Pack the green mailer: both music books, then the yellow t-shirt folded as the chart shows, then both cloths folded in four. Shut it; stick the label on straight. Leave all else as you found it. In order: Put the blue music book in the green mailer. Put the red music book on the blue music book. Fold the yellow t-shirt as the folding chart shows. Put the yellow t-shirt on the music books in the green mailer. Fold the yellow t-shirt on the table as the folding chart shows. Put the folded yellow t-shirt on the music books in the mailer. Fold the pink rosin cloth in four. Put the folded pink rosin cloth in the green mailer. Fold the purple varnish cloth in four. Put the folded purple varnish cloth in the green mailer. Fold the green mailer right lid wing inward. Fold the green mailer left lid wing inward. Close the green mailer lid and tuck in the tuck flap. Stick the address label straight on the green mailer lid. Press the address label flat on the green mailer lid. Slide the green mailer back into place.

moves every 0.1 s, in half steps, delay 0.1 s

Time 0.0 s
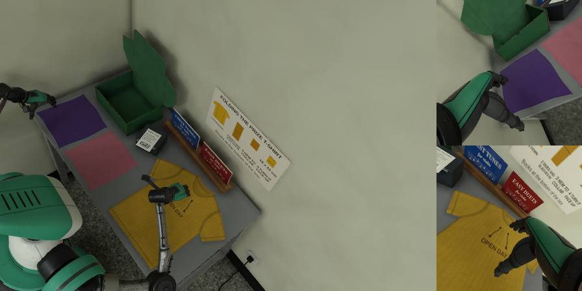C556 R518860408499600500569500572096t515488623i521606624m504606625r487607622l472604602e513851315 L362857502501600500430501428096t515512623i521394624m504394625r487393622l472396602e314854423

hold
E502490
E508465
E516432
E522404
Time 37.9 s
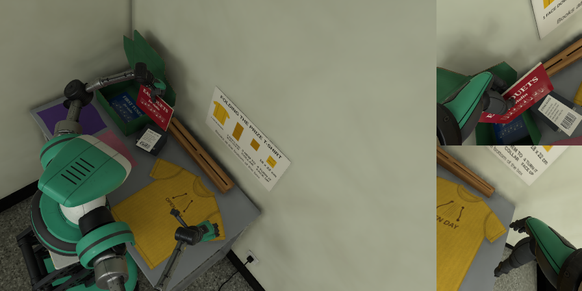C556 R548849365499600500581500559096t515488623i521606624m504606625r487607622l472604602e492801273 L485823515488599489425484435000t515461624i520445626m504446625r488447621l473448609e402821505

L433506570491502509500
L434506572490502510500
L435508569490502510500
L440508566491502509500t499481492
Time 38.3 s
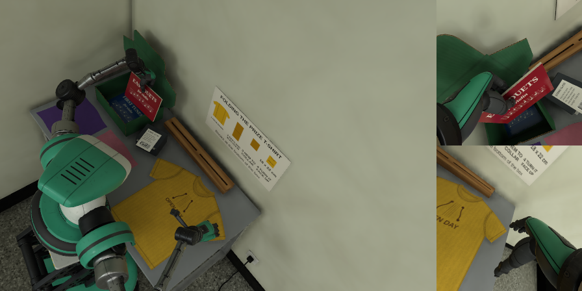C556 R548849365500600500581500559096t515488623i521606624m504606625r487607622l472604602e492801273 L472825529482597482426474438000t515461624i520445626m504446625r488447621l473448609e396821504

L443508560491504509500
L451506553491504509500
L458504545493502508500
L468504533495502507500
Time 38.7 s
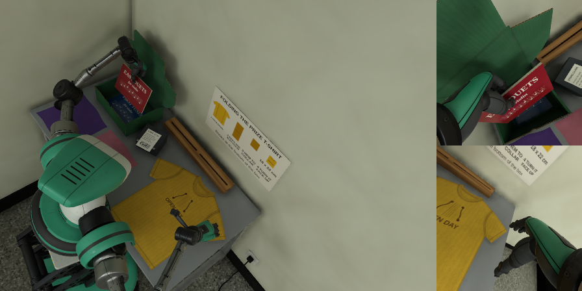C556 R548849365500600500581500559096t515488623i521606624m504606625r487607622l472604602e492801273 L460827542475594476426466442000t515461624i520445626m504446625r488447621l473448609e395821504

L476502524e497492499
L489500513499500503500
L496498505
hold
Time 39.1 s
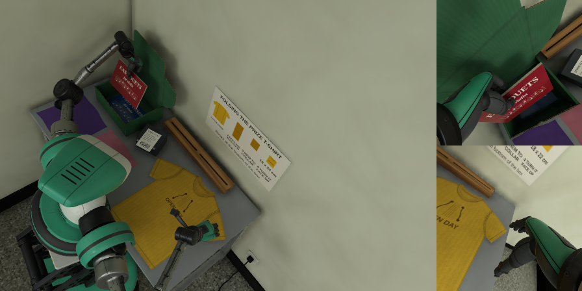C556 R548848365500600500581500559096t515488623i521606624m504606625r487607622l472604602e492801273 L456827546473593474427463443000t515461624i520445626m504446625r488447621l473448609e395819504

hold
L497512499496502502500
L494528497492504506500
L491544496489506508500
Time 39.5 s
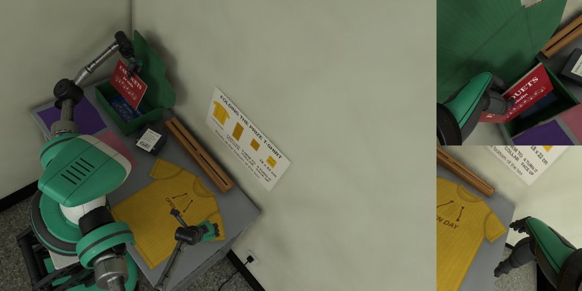C556 R548849365500600500581500559096t515488623i521606624m504606625r487607622l472604602e492801273 L456829546471592473427461444000t515461624i520445626m504446625r488447621l473448609e395820504

L491554496487506509500
L492560498485504510500
L494564497486504512500
L496564497488504511500
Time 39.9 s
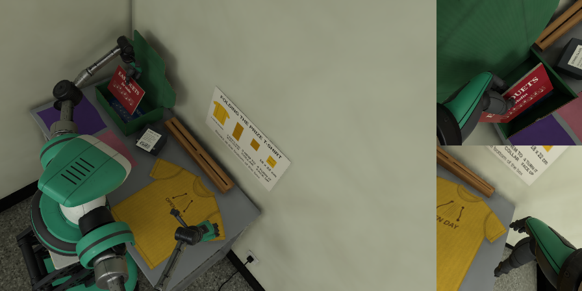C556 R548849365499600500581500559096t515488623i521606624m504606625r487607622l472604602e492801273 L454840545464587466428451451000t515461624i520445626m504446625r488447621l473448609e395823504

L499560498490502510500
L500560500491500509500
L500562500491500509500
L500556500492500506500t498482492i500514494r500500501
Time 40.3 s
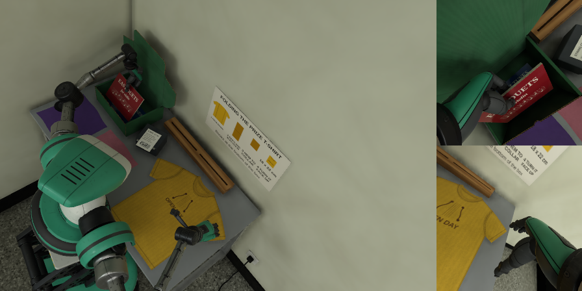C556 R548849365500600500581500559096t515488623i521606624m504606625r487607622l472604602e492801273 L453855544456580459432441457000t515461624i520445626m504446625r488447621l473448609e396826504

L500544500496500505500
L500530500
L499518498i499512495m501504498r500503499
L499512498
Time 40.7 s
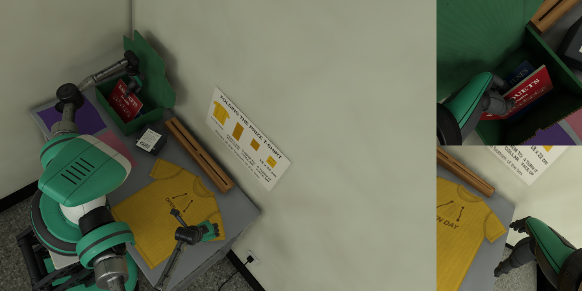C556 R548849365500600500581500559096t515488623i521606624m504606625r487607622l472604602e492801273 L454862544455578457433438458001t515462624i522446625m504446624r487447622l473448609e396828504

L498508501
L500506500
L500504500
hold
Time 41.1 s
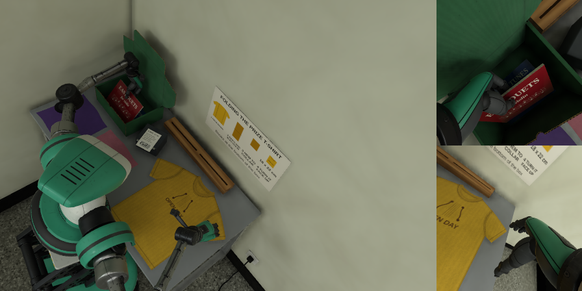C556 R548849365500600500581500559096t515488623i521606624m504606625r487607622l472604602e492801273 L454864544455578458433439458001t515461624i522446625m504446624r487447622l473448609e395828504

hold
hold
L500500500t499490497i499506498m500502500r500501500
L502502499503500501500t501500500i500501500m500501500r500501500
L503502501504498503500t500501500i500499500m500499500r500499500l500499500
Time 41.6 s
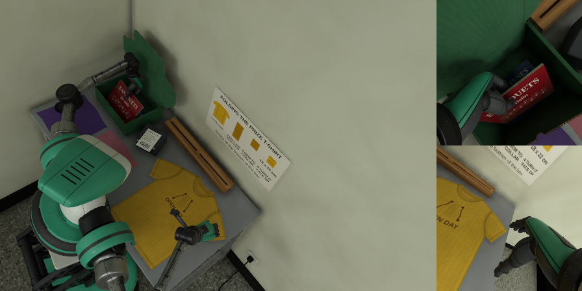C556 R548849365499600500581500559096t515488623i521606624m504606625r487607622l472604602e492801273 L454864544454579458434439457002t515462624i521445626m504446625r487447622l472448609e395828504

L503502501504498503500t500499500i500501500m500500499r500500499l500499500
L504500503505498502500t499499499i500500499m500499499r500499500
L504502503505498502500
L504502503505498502500t499505499i500493499m500494500r500492500l500492500
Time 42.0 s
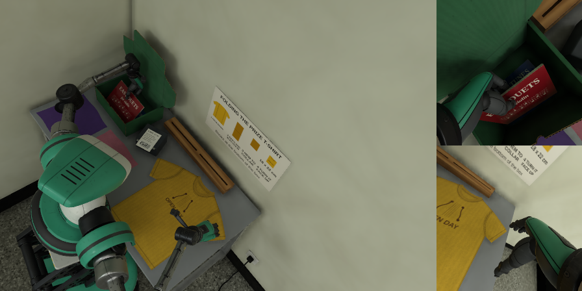C556 R548849365499600500581500559096t515488623i521606624m504606625r487607622l472604602e492801273 L454865545454579460435439454005t515464624i522444625m504445624r487446622l472446609e396828504

L503502501504498500500t500503500i500495500m500496501r500493500l502495499
L503502501504496500500t500509500i500491500m500492501r500489500l500487500
L503502501504496500500t500504501i500497501m500496501r501495500l501491500
L504504503504496500500t500507500i500493500m500492500r501492500l502488500
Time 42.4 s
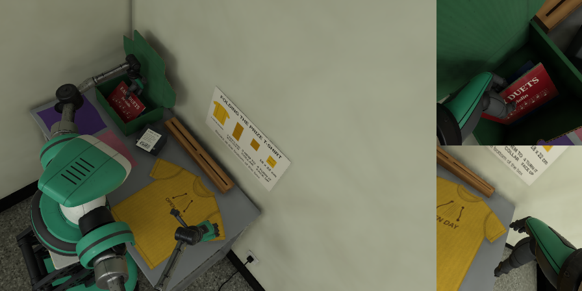C556 R548849365500600500581500559096t515488623i521606624m504606625r487607622l472604602e492801273 L455866545455580461436440451020t515471624i522436625m504437625r487436622l473434609e395828504

L502506504505496497500t500502500i500498500m500497500r500497500l500494500
L502508504505496497500t500506500i499494500m500492500r500494500l499494500
L503508501507496496500t500502500i499498500m500498500r500499500l498500500
L503508501506496494500t500506500i500494500m500494500r500494500l499496500
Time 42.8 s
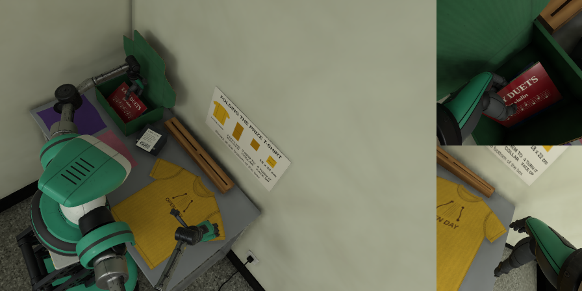C556 R548849365499600500581500559096t515488623i521606624m504606625r487607622l472604602e492801273 L456867546457582463437443447031t515475624i521431625m504430625r487430622l473427609e394829504

L501508502506498494500t500503500i500498500m500499500r500498500l500499500
L504508503506498494500t500506500i500495500m500495500r500495500l500495500
L504512503506500494500t500503500i500498500m500498500r500498500
L501514502507500492500t500504500i500496500m500496500r500496500l500495500
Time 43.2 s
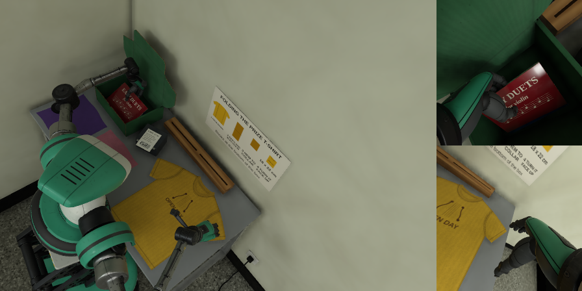C556 R548849365499600500581500559096t515488623i521606624m504606625r487607622l472604602e492801273 L457870547461586466435448444040t515480624i521426625m504426625r487426622l472422609e391828503

L501516502509500491500
L501514502511500487500t501503500i500497500m500497500r500497500l500496500
L501514502511500487500i500498500
L502510504511500487500t500502500i500498500m500498500r500498500l501498500
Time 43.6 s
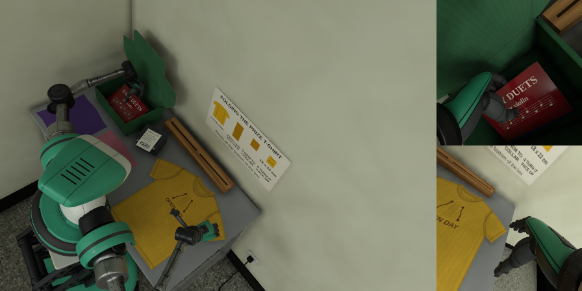C556 R548849365499600500581500559096t515488623i521606624m504606625r487607622l472604602e492801273 L457873547468591472432458441046t515483624i521423625m504423625r487423622l472417609e385827501

L506508503510500485500l500501500
L508504507514500484500l500502500
L509504509516500483500
L510504510516500480500
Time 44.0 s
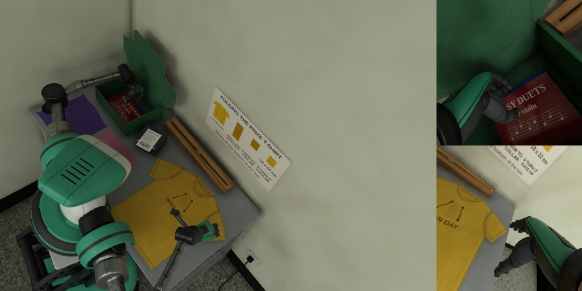C556 R548849365499600500581500559096t515488623i521606624m504606625r487607622l472604602e492801273 L459875549478596481428471437048t515484624i521422625m504422626r487421622l472419609e380826500

L512504510515500481500
L509502509513500486500
L507502505509500491500
L504502503505500493500
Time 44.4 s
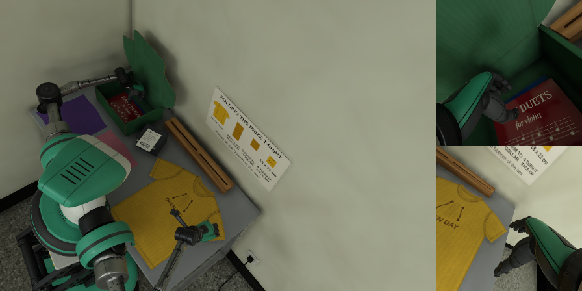C556 R548849365499600500581500559096t515488623i521606624m504606625r487607622l472604602e492801273 L462876551488599490425484435048t515484624i521422625m504422626r487421622l472419609e376824498

hold
L500498500500500500500
hold
hold
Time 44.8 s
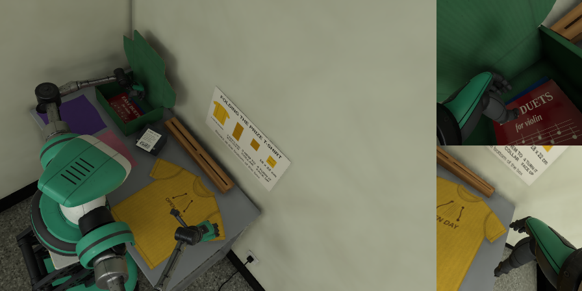C556 R548849365499600500581500559096t515488623i521606624m504606625r487607622l472604602e492801273 L462876551489599491425486435048t515484624i521422625m504422626r487421622l472419609e376823498

L497484499501500497500
L496464497504500495500
L494446497506500494500
L494442494506500494500
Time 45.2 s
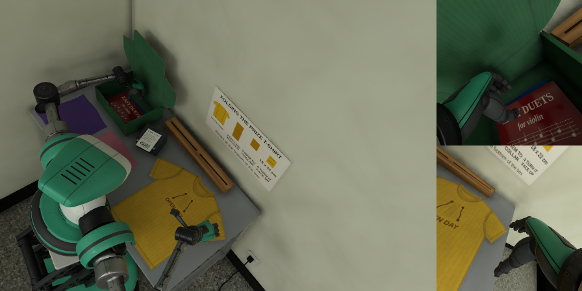C556 R548849365500600500581500559096t515488623i521606624m504606625r487607622l472604602e492801273 L462870551492599493425489435048t515484624i521422625m504422626r487421622l472419609e373822497

L493444490503500494500
L492450486504500495500
L490452478504500495500e477494487
L490454464503500496500
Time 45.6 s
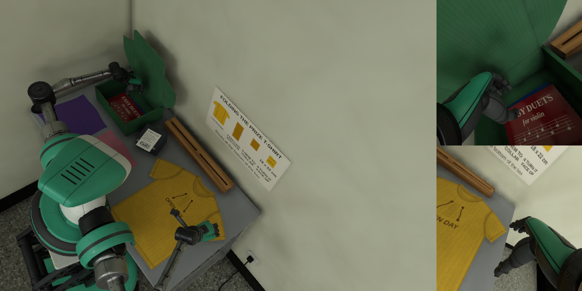C556 R548849365499600500581500559096t515488623i521606624m504606625r487607622l472604602e492801273 L460859548496600497425495435048t515484624i521422625m504422626r487421622l472419609e369819494

L490456451503500496500
L489458440503500496500
L488460436
L489462433501500497500
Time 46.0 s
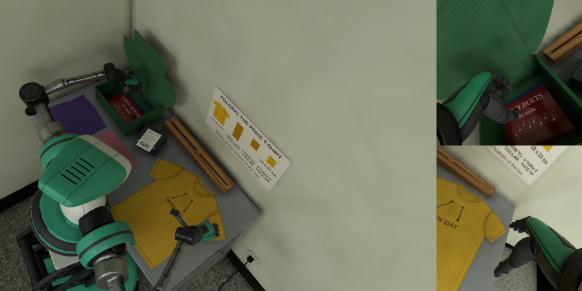C556 R548849365500600500581500559096t515488623i521606624m504606625r487607622l472604602e492801273 L458850537498600499425498434048t515484624i521422625m504422626r487421622l472419609e363817489

L492468438
L491472446501500497500
L493478456
L495484469
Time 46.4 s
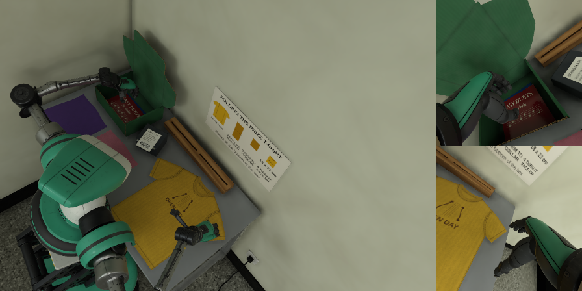C556 R548849365499600500581500559096t515488623i521606624m504606625r487607622l472604602e492801273 L456845525500600500425500434048t515484624i521422625m504422626r487421622l472419609e358814485

L498492483
hold
L500500500
hold
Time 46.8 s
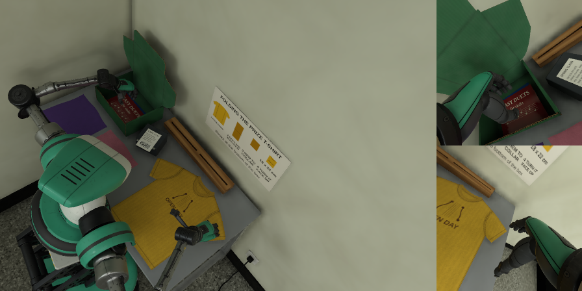C556 R548849365499600500581500559096t515488623i521606624m504606625r487607622l472604602e492801273 L456844523500600500425500434048t515484624i521422625m504422626r487421622l472419609e357814484

hold
B497496502
B493488506
B487479511
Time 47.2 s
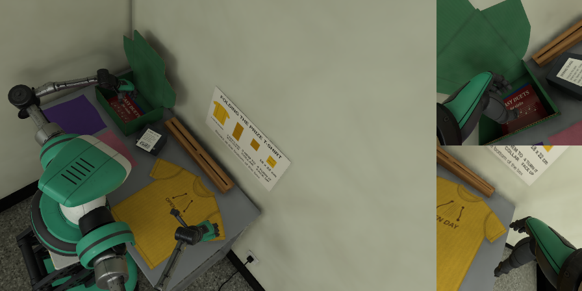C556 R548849364500600499580501560096t515488623i521606624m504606625r487607622l472604602e492801271 L454844522500600499425499434048t515484624i521422625m504422626r487421622l472419609e357814481

B482472515
B478466518
B475461521
B473457523
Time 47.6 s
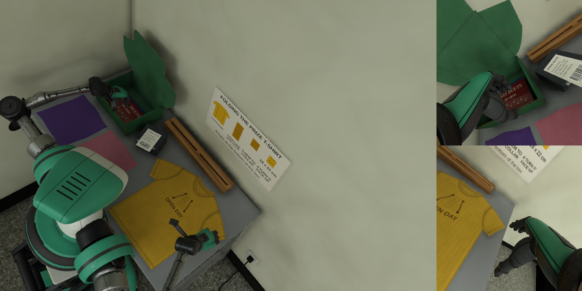C556 R548848354500600500577500564096t515488623i521606624m504606625r487607622l472604602e497801259 L447844507500600500428500430048t515484624i521422625m504422626r487421622l472419609e351814462

B472455524
B473456523
B474459522
B476463520
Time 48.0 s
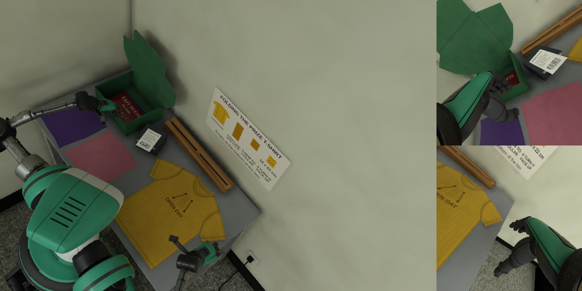C556 R549849339499600500572500569096t515488623i521606624m504606625r487607622l472604602e504801243 L437843484500600500434500425048t515484624i521422625m504422626r487421622l472419609e345814436

B480468517
B485476513
B490484509
B495492504
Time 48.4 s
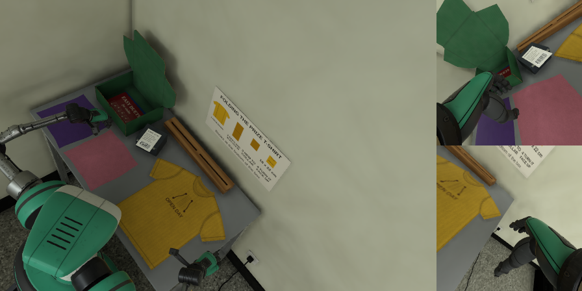C556 R550849333499600500570500572096t515488623i521606624m504606625r487607622l472604602e509801234 L433843474500600500436500423048t515484624i521422625m504422626r487421622l472419609e342814421

hold
hold
hold
hold
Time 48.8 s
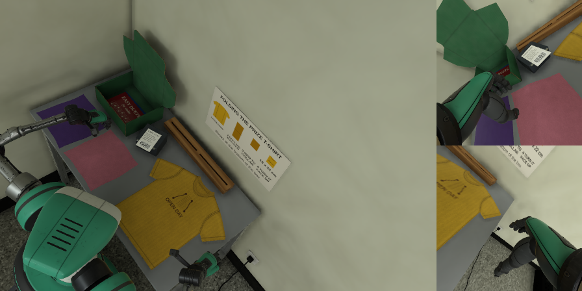C556 R550849334500600500570500572096t515488623i521606624m504606625r487607622l472604602e510801233 L433844475500600500436500423048t515484624i521422625m504422626r487421622l472419609e343814420

hold
hold
hold
hold
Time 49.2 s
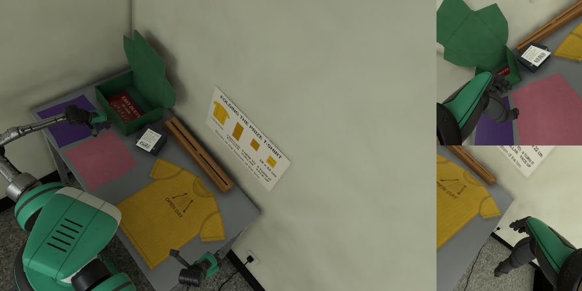C556 R550849333500600500570500572096t515488623i521606624m504606625r487607622l472604602e510801233 L433844474500600500436500423048t515484624i521422625m504422626r487421622l472419609e343814420

R499492498 L499492498e499488498
R499480498e501488497 L499478498e496470495
R497464499e505480496 L497464499502500499500e494452494
R497454499501500497500e507476496 L497456499e494446496
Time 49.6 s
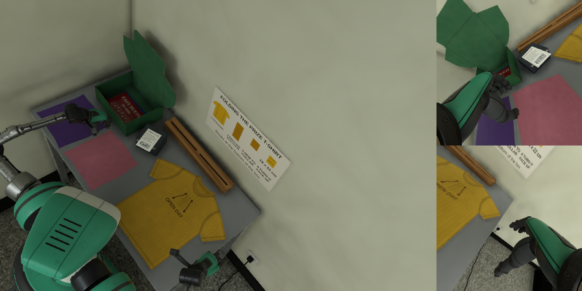C556 R550845333500600500570500572096t515488623i521606624m504606625r487607622l472604602e510799233 L433840474500600500436500423048t515484624i521422625m504422626r487421622l472419609e342809419

R497446499e509474495 L497446499e496446499
R499450498e511474496 L499448498e496450501
R500454500e512474498 L500452500e496450501
R500458500e510474499 L502458499e496452501
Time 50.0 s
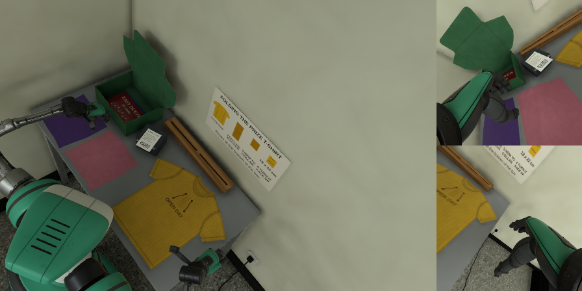C556 R550834333501600501570499572096t515488623i521606624m504606625r487607622l472604602e512793232 L432829474500600500436501423048t515484624i521422625m504422626r487421622l472419609e341798419

R500458500e511478501 L500458500e496454501
R500456500e511478501 L500456500e496454501
R500454500e511480502 L500454500e498454501
R500458500e509484503 L500458500e498458501
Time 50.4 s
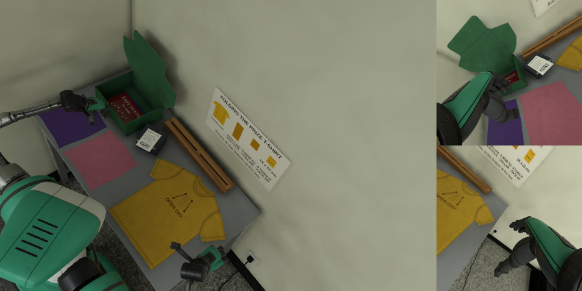C556 R550823333501600501570499572096t515488623i521606624m504606625r487607622l472604602e514789232 L432818474500600500436500423048t515484624i521422625m504422626r487421622l472419609e341788420

R500464500e509488503 L500464500e499464503
R501460502e510488505 L503460501e499460503
R501458502500500500500e510486505 L501458502e499456503
R500458500e509486508 L500458500e499456503
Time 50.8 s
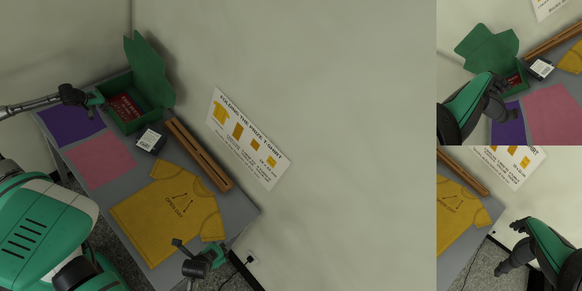C556 R550816333500600501570499572096t515488623i521606624m504606625r487607622l472604602e516786233 L433811474500600500436500423048t515484624i521422625m504422626r487421622l472419609e341780420

R500458500e509486508 L500458500e501458502
R500466500498500501500e506488506 L500466500e501464502
R500470500e504486507 L503468501e501466502
R503470501e501480504 L503470501e500462500
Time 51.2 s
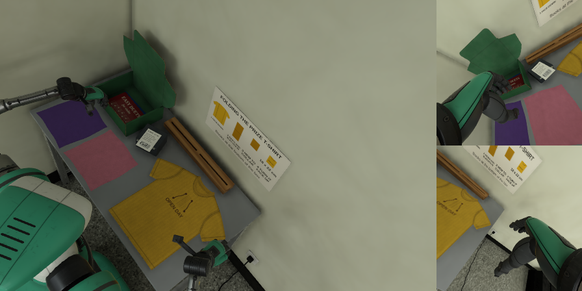C556 R550808333500600500570500572096t515488623i521606624m504606625r487607622l472604602e517783235 L433803474500600500436500423048t515484624i521422625m504422626r487421622l472419609e341772421

R503480501e501480502 L500482500498500501500e500464500
Re500490500 Le500478500
hold
hold
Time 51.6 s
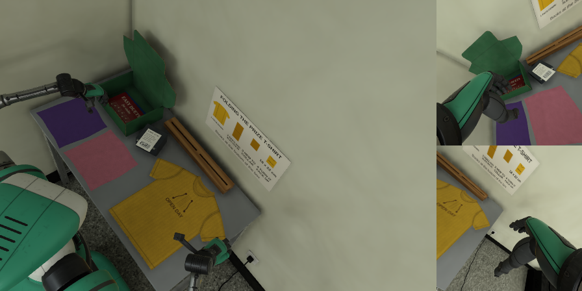C556 R550806333500600500570500572096t515488623i521606624m504606625r487607622l472604602e517781235 L433801474500600499436499423048t515484624i521422625m504422626r487421622l472419609e341767421

hold
hold
E497503
L500498500 E479518
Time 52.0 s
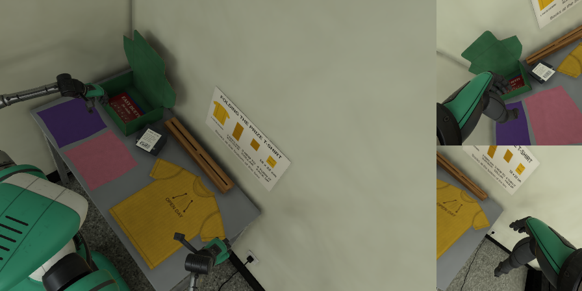C556 R550806333500600500570500572096t515488623i521606624m504606625r487607622l472604602e517781235 L433801474500600499436499423048t515484624i521422625m504422626r487421622l472419609e341768421

E449544
E417571
E398588
E398587
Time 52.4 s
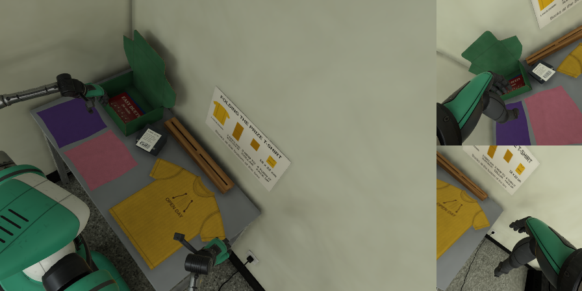C556 R550806333500600500570500572096t515488623i521606624m504606625r487607622l472604602e517781235 L433801475500600499436500423048t515484624i521422625m504422626r487421622l472419609e341768421

E421568
hold
hold
hold
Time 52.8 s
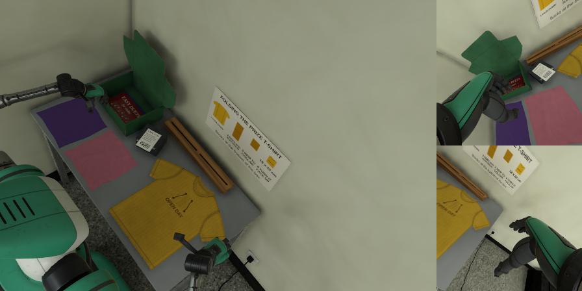C556 R550806333500600500570500572096t515488623i521606624m504606625r487607622l472604602e517781235 L433801474500600499436500423048t515484624i521422625m504422626r487421622l472419609e341768421

hold
hold
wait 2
R502508510t500501500i500499500r500498500l500498501 L513506497l500501500
R505516519t500507502i500496501m500498500r500495500l500496502 L526516493500502500500t500499500m500501500r500501500
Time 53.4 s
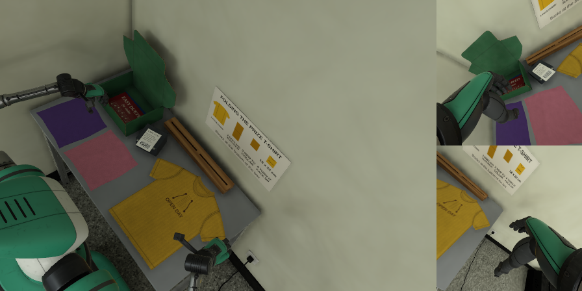C556 R550806333500600500570500572096t515488623i521606624m504606625r487607622l472604602e518782236 L433801474500600500436500423048t515484624i521422625m504422626r487421622l472419609e342768421

R510524529t500502501i500499501r500498500l500499501 L539526491500504500500i500501500
R513528534t500505501i500495501m500495500r500495500l500499501 L547532490500504500500t500500501i500501500l500501500
R515534541i500495500m500495500r500496500 L557536488500504500500t500499500
R515536547500500500500t500505500i500497500m500495500r500495500l500498501 L563540485500504500500t501500500
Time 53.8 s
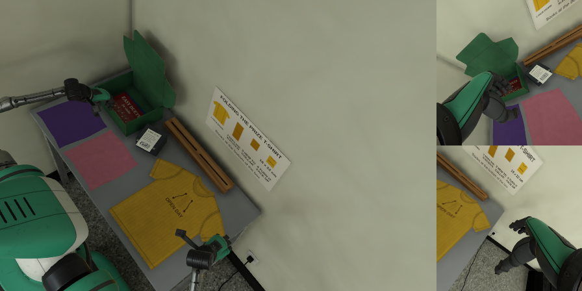C556 R553812341500600500570500572092t515493624i521599626m504602625r488600622l472602604e522793244 L443808472500600499434499425047t515484625i521422625m504422626r487422622l472420609e348775427

R516540553i500500499m500495500r500496500l500496502 L568544484501506498500t500499500i500501500m500501500
R518544554i500497499m500495500r500495500l500496502 L574548484501506498500i500501500r500501499l500501500
R519546558i500495500m500495500r500496500l500496502 L579552483500506500500t500495500i500502500m500502500
R520550561500502500500t500501499i500495500m500495500r500495500l500496502 L584556481502506501500t500499500i500501500m500501500r500501500
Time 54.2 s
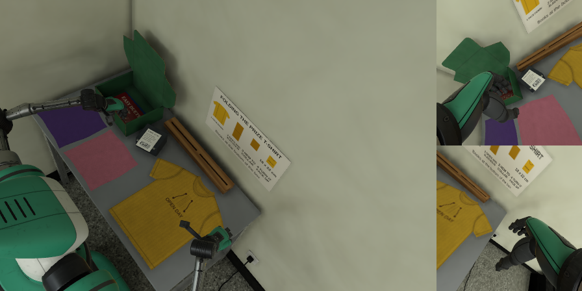C556 R556820350499600500570501572084t515497625i521596625m504596625r488595622l472596606e526802256 L456816470500600499432500427045t515483625i521423625m504423625r487423622l473421609e360788433

R520552564t500504500i500495500m500495500r500496500 L586558481503508500500
R521554565t500505500i500495500m500495500r500495500l500496502 L588560480501508498500t500501500r500501500l500501500e572548511
R521554565t500505500i500495500m500495500r500496500l500497501 L589560478501508498500
R521556565t500505500i500495500m500495500r500495500l500495501 L589560478501506498500t500499500m500501500r500501500
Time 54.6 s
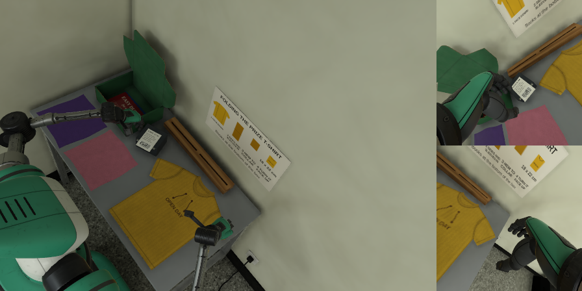C556 R560831364499600499570501571074t515501624i521590625m504590625r488590622l472591608e527810269 L474829466500600500428500431043t515482624i521424625m504424625r487424622l473421609e376799436

R521556565t500505500i500496500m500496500 L589562478500506500500i500501500
R521556565t500505500i500495500m500495500r500495500l500498500 L586562481501506498500i500501500r500501500l500501500
R520558564501502498500t500505500i500496500m500496500l500501499 L584562481501506498500
R518556562t500505500i500495500m500495500r500495500l499502499 L581562482501506498500
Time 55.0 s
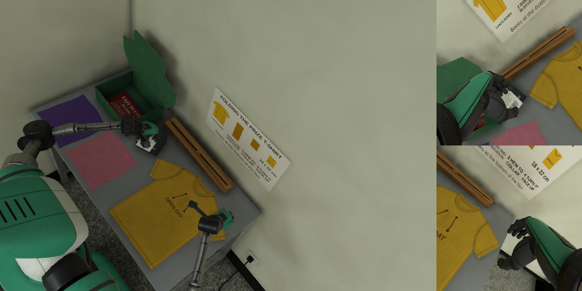C556 R564843378499600499570502571062t515507624i521584625m504584625r488585622l473583611e526814282 L493841462500600500425500434041t515481624i521425625m504425625r487425622l473422609e392808435

R518554559t500505500i500496500m500496500l499503498 L577560483501506498500i500501500m500501500
R516554555t500505500i500495500m500495500r500495500l499500498 L571560484501506498500i500501500r500501500l500501500
R514552551501502498500t500504500m500496500l499508498 L566556487501504498500t500499500
R513550547t500504500i500495500m500495500r500495500 L560554488501504498500
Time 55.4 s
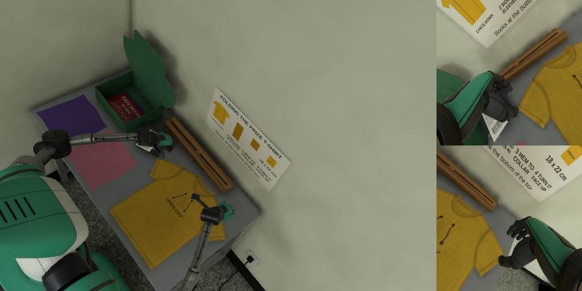C556 R567855390499600499571502570051t515513624i521579625m504579625r488579622l473583611e524817294 L509854458499600500422499437040t515481624i521426625m504426625r488425621l473423609e407813430

R509548542t500504500m500496500r500496500 L552550488i500501500
R507544535t500504500i500496500m500496500r500496500 L543548492
R506542531501502498500t500504500 L535544495501500498500
R504540527501504498500t500504500i500498500 L528544495
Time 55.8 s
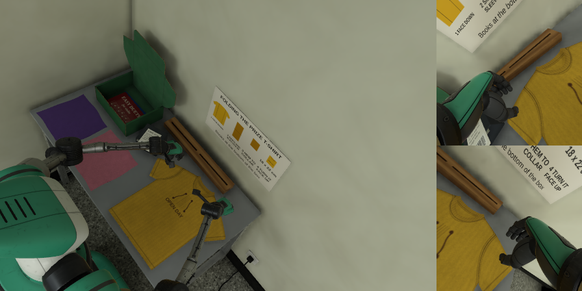C556 R569866399499600499572501570041t515518624i521573625m504573625r488574622l472591609e521818303 L520866456500600500421500438039t515480624i521427625m504426625r488426621l473423609e417815425

R501542524t500509498i500495499m500497499 L525542495501498498500
R499542523501504498500t499500500i500499500m499500500l500495500 L524544496
R499542523501504498500t500499500i500501500m500501500l500486501 L521542497500496500500e532500480
R499540523501504498500 L519542495500496500500
